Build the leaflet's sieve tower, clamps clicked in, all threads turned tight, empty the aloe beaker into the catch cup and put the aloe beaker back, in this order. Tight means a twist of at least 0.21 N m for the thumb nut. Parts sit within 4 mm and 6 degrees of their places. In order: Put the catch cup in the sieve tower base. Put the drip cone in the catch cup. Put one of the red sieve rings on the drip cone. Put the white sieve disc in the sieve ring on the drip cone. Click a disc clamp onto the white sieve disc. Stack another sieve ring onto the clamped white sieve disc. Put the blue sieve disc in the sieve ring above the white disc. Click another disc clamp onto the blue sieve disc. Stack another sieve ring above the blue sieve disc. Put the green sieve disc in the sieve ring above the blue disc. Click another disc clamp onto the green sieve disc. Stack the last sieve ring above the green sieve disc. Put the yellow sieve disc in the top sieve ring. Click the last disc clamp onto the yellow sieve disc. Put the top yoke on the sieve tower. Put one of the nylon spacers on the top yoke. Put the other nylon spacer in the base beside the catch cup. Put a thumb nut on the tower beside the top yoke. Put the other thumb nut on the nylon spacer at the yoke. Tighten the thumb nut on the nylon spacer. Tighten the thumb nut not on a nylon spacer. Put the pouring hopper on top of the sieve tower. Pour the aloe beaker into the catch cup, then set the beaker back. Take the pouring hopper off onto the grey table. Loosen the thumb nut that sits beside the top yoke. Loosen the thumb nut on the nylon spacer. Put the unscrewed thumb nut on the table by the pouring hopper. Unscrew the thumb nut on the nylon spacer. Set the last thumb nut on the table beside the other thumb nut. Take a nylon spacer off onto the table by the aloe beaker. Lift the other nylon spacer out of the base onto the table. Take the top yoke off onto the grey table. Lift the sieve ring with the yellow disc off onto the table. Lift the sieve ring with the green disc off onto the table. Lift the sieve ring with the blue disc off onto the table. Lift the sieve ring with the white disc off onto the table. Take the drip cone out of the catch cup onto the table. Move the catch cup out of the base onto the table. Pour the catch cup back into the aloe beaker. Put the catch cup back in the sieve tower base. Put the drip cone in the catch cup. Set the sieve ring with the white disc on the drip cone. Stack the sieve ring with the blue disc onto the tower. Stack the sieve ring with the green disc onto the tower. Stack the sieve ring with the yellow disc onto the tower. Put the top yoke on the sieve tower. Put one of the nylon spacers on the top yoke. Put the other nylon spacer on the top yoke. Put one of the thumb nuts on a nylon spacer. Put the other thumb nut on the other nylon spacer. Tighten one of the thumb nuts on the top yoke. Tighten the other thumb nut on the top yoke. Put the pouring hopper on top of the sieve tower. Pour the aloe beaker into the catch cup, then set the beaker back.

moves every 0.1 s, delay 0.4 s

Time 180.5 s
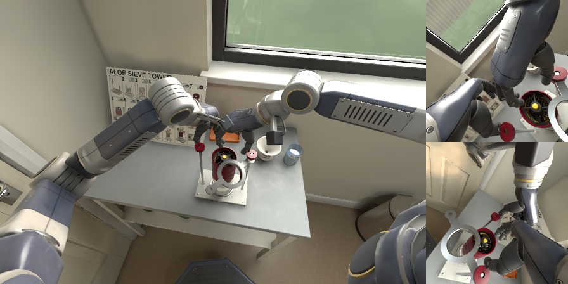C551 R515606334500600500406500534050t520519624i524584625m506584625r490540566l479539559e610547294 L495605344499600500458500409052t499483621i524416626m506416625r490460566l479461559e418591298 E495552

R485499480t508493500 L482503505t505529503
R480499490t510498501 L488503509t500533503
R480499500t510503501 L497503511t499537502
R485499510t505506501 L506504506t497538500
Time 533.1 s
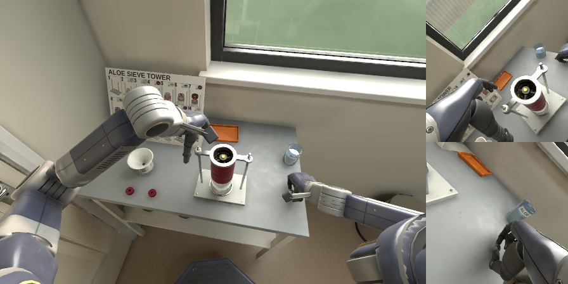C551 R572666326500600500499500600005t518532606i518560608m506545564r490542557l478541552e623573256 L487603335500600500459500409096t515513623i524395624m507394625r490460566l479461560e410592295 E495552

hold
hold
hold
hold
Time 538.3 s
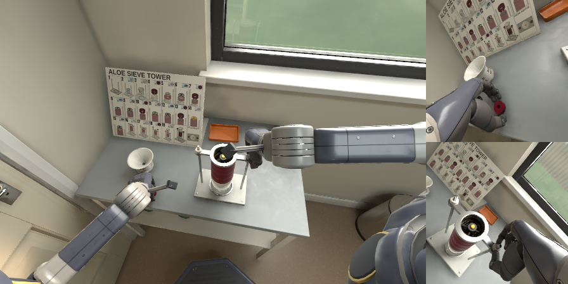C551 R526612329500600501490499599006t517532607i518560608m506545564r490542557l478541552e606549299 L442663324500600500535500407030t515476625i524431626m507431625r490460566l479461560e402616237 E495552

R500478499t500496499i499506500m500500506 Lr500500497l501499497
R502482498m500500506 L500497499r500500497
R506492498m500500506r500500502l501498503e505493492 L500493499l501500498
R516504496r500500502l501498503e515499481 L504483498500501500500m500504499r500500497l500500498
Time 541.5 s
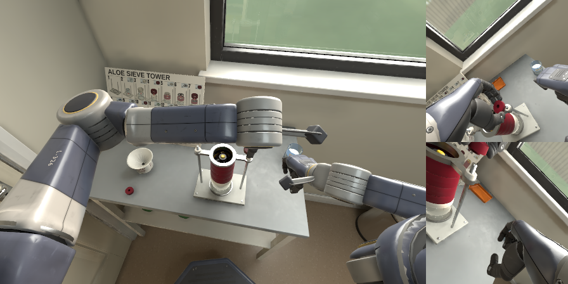C551 R558634322500600500491500600018t517524607i517569608m506544574r490540566l478539560e624558256 L524598327500600499485499401023t515472624i524434625m506433625r490457556l478458551e442560314 E495552

hold
Le501507499
L499499499e502520498
Le508532495
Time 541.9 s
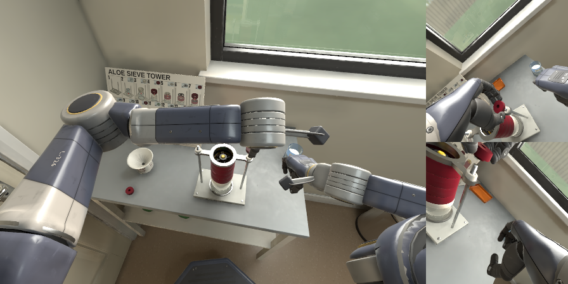C551 R558633322500600500491500600018t517524607i517569608m506544574r490540566l478539560e625558256 L524599328500600500484500401023t515472624i524434625m506433625r490457556l478458551e444561315 E495552

Le510536493
R499499499 Le511534491
Le512532490
Le511527490
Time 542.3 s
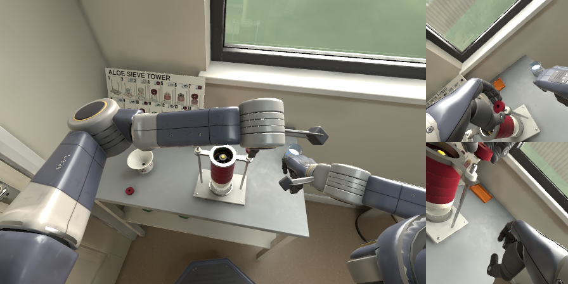C551 R558634322500600500491500600018t517524607i517569608m506544574r490540566l478539560e625558256 L524599328500600500484500401023t515472624i524434625m506433625r490457556l478458551e444565314 E495552

hold
hold
hold
L499507498
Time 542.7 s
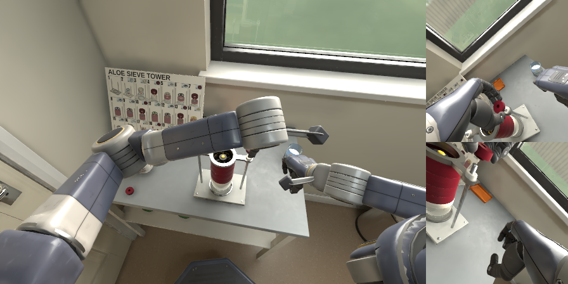C551 R558634322500600500491500600018t517524607i517569608m506544574r490540566l478539560e624558256 L524599328500600500484500401023t515472624i524434625m506433625r490457556l478458551e449580310 E495552

L499514498
L499512498
L499507499
L499503499
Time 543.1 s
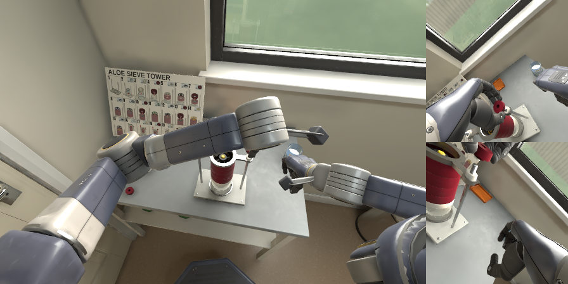C551 R558634322500600500491500600018t517524607i517569608m506544574r490540566l478539560e625558256 L524599328500600500484500401023t515472624i524434625m506433625r490457556l478458551e451583309 E495552

hold
hold
Rt500500501i500501502m500500501
Rt500495508i500508510m499501512
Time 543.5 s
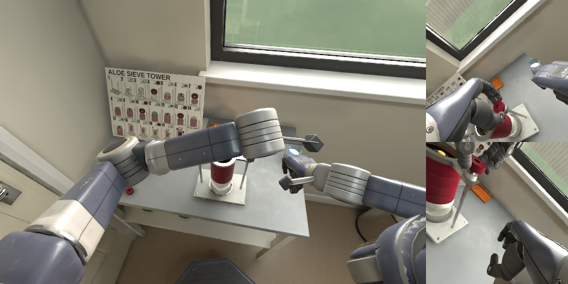C551 R558634322500600500491500600018t517524607i517569608m506544574r490540566l478539560e625558256 L524604328500600500484500401023t515472624i524434625m506434625r490457556l478458551e450586308 E495552

Rt500482516i501522516m498513534
Rt500470516i503531514m499543548
Rt498470508i506526506m501558538
Rt498482501i506513500m502548518
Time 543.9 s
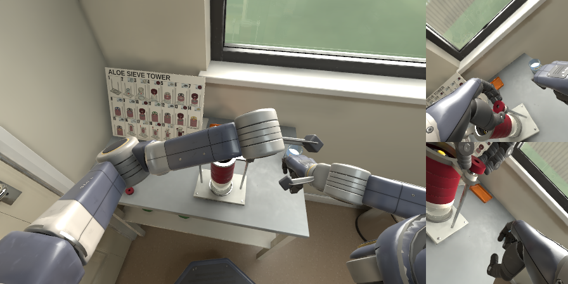C551 R558634322500600500491500600018t517524607i517570609m506544574r490540566l478539560e625558256 L524604328500600500484500401023t515472624i524434625m506434625r490457556l478458551e449586308 E495552

Rt498492498i504504499m502527502 Lt502489497i498505499m501505498
Rt499497499
hold
hold
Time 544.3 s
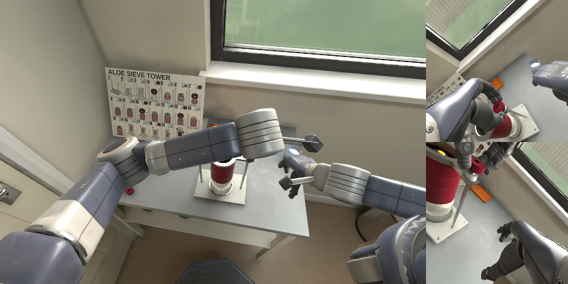C551 R558634322500600500491500600088t517493624i521603625m505590626r490540566l478539560e625558256 L524604328500600500484500401023t515472624i524434625m506434625r490457556l478458551e449586308 E495552

hold
hold
hold
hold
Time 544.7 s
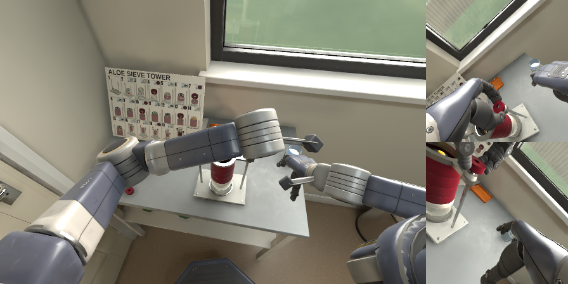C551 R558634322500600500491500600096t515488623i523605624m507606625r490540566l478539560e625558256 L524604328500600500484500401024t515472624i523434625m507433625r490457556l478458551e449586308 E495552

hold
hold
hold
hold
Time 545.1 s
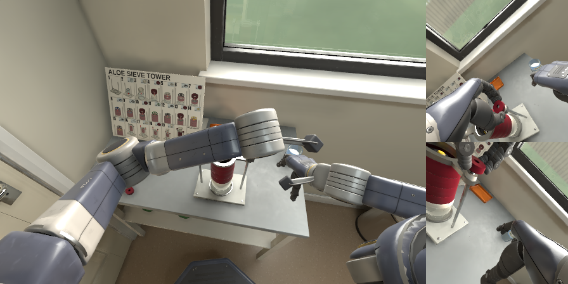C551 R558634322500600500491500600096t515488623i524605624m507606625r490540566l478539560e625558256 L524604328500600500484500401023t515472624i523434625m507433625r490457556l478458551e449586308 E495552

hold
hold
hold
hold
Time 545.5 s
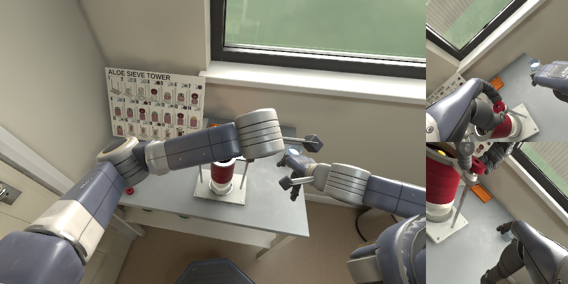C551 R558634322500600500491500600096t515488623i523605624m507606625r490540566l478539560e625558256 L524604328500600500484500401023t515472624i523434625m507433625r490457556l478458551e450586308 E495552

Lt500490497m500505499
hold
hold
hold
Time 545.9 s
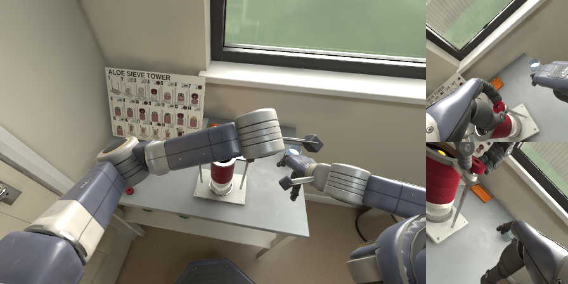C551 R558634322500600500491500600096t515488623i523605624m507606625r490540566l478539560e625558256 L524604328500600500484500401023t515472624i523434625m507433625r490457556l478458551e450586308 E495552

hold
hold
Lt501491498i500504499m500504499
L499499499t500496500i500502500m500502500
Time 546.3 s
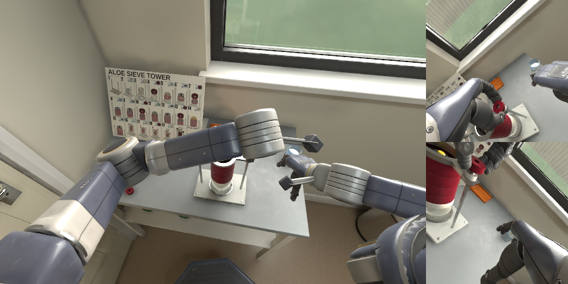C551 R558634322500600500491500600096t515488623i523605624m507606625r490540566l478539560e625558256 L524604328500600500484500401024t515472624i523434625m507433625r490457556l478458551e449586308 E495552

L499498499t500501500i500499500m500499500
Lt500502500i500498500m500498500
L500496499t500503500i500497500m500497500
L499493498t500504500i500496500m500496500
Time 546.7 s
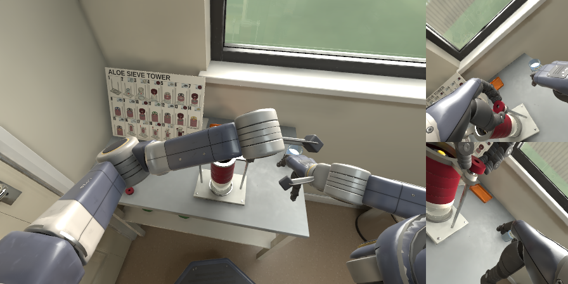C551 R558634322500600500491500600096t515488623i523605624m507606625r490540566l478539560e625558256 L524604328500600500484500401024t515472624i523434625m507433625r490457556l478458551e449586308 E495552

L498486498t500507500i500493500m500493500r500500503l501502502
L496480498i500494500r500501504l501502503
L485483495t500505500r500502507l500502506
L472490492500501499500i500498500l500501504e475495503
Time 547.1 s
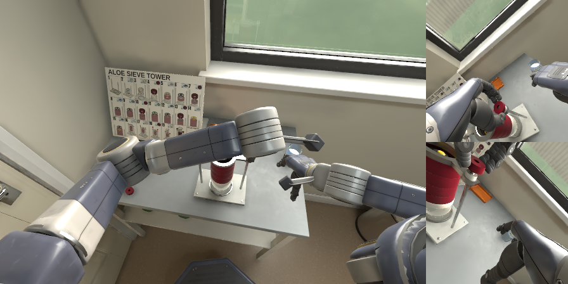C551 R558634322500600500491500600096t515488623i524605624m507606625r490540566l478539560e624558256 L525603328500600500484500401029t515475624i523431625m507431625r490457556l478458551e450586308 E495552

L458498489500504499500r500500504e452490503
L449503487500508500500r500500502l501500502e436486499
L447508486500509500500m499499500r500500502e429485491
L447512486500510500500e429492479
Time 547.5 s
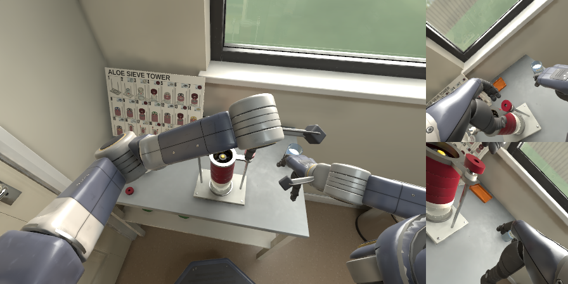C551 R558634322500600500491500600096t515488623i524605624m507606625r490540566l478539560e624558256 L520597326500600500484500401042t515482624i523425625m507424625r490459561l478461556e449583309 E495552

L450516489499510501500r500500502l500500502e434507468
L452519492499509501500e441517458
L456521496500508500500l500500501e449524450
L459522498500508500500e459529444
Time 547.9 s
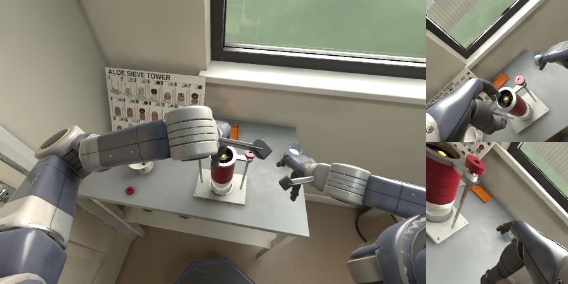C551 R558634322500600500491500600096t515488623i524605624m507606625r490540566l478539560e625558256 L499599321501600501473501404043t515482624i523424625m506424625r490459565l479461558e424578308 E495552

L462524500500508500500e467525442
L464525502500508500500e472517443
L466526504500507500500e478512446
L467527504500507500500e484508450
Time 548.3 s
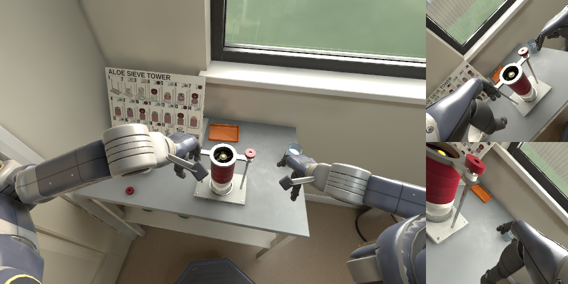C551 R558634322500600500491500600096t515488623i524605624m507606625r490540566l478539560e625558256 L480607318500600500460500408044t515482624i523424625m506423625r490459566l479461560e398584290 E495552

L467528504500508500500e488504454
L467527504500508500500e491501460
L467528504500508500500e493498465
L467529504501508500500
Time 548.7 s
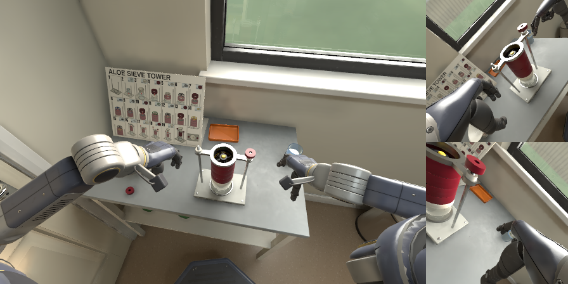C551 R558634322500600500491500600096t515488623i524605624m507606625r490540566l478539560e625558256 L465619320501600500450500414044t515482624i523424625m506423625r490459566l479461560e386593265 E495552

L465529504501508501500
L464530504500508501500
L463531504500509500500
L463532504500509500500
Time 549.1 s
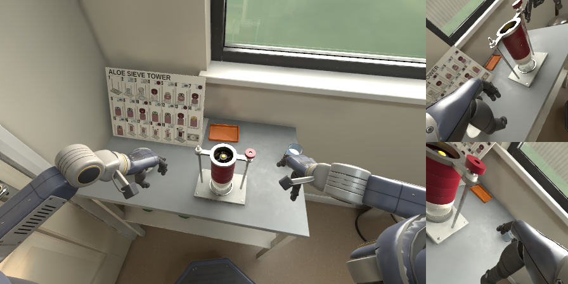C551 R558634322500600500491500600096t515488623i524605624m507606625r490540566l478539560e625558256 L450632322501600500440500420044t515482624i523424625m506423625r490459566l479461560e382594247 E495552

L463532504500509500500
L465530504501508500500
L473523503501505501500
L483515502
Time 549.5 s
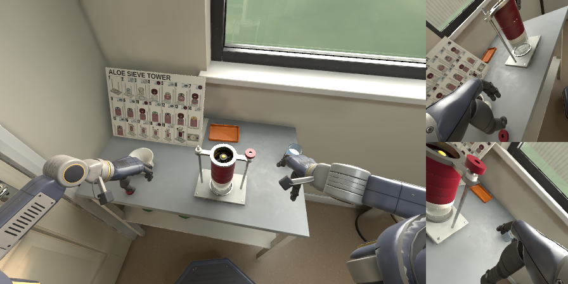C551 R558634323500600500491500600096t515488623i524605624m507606625r490540566l478539560e625558256 L435645324501600500430500429044t515482624i523424625m506423625r490459566l479461560e381593238 E495552

L492507500
hold
hold
hold
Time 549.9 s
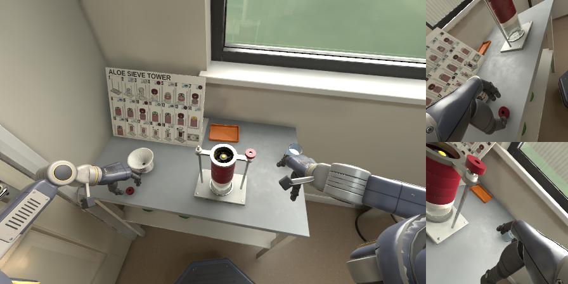C551 R558634322500600500491500600096t515488623i524605624m507606625r490540566l478539560e625558256 L421657325501600500424501435044t515482624i523424625m506423625r490459566l479461560e383595236 E495552

hold
hold
hold
L500505500
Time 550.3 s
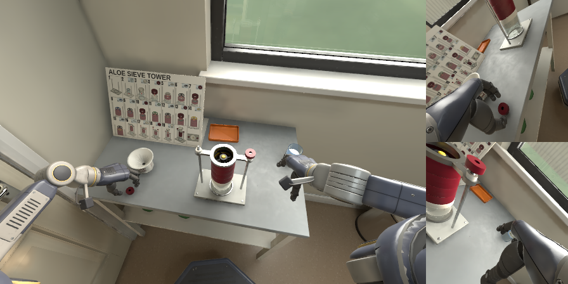C551 R558634322500600500491500600096t515488623i524605624m507606625r490540566l478539560e625558256 L420658326500600500424500435044t515482624i523424625m506423625r490459566l479461560e383596236 E495552

L500510500
L501511499
L500509499e500501501
hold
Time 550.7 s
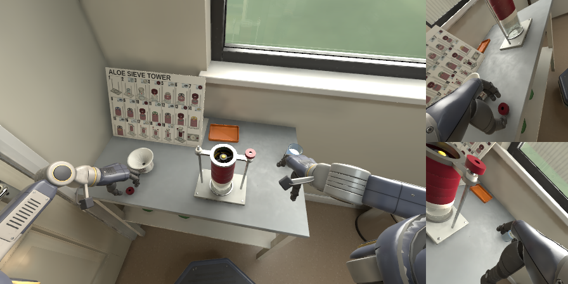C551 R558634322500600500491500600096t515488623i524605624m507606625r490540566l478539560e625558256 L420658326500600500424500435044t515482624i523424625m506423625r490459566l479461560e383596236 E495552

hold
hold
hold
hold
